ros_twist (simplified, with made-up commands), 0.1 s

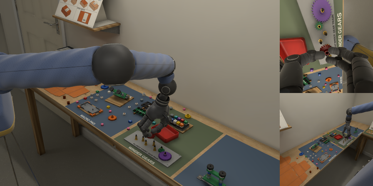R 731 -345 873, -21 15 -97, -97 -12 19, 4, tips 0 -15 158, 15 14 160, -15 9 159. Base. Camera 224 -1321 1699, 37 79 -49, 91 -42 1

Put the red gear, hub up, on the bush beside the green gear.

twist: {linear: {x: 0.009, y: -0.108, z: -0.053}, angular: {x: 0.08, y: -0.05, z: 0.30}}
gripper: {position: 0.002}
thumb: {thumb_x: 0.000, thumb_y: 0.000, thumb_z: 0.000}
index: {index_x: 0.000, index_y: 0.000, index_z: 0.000}
middle: {middle_x: 0.000, middle_y: 0.000, middle_z: 0.000}
cmd_vel: {linear: {x: 0.000, y: 0.000}, angular: {z: 0.00}}
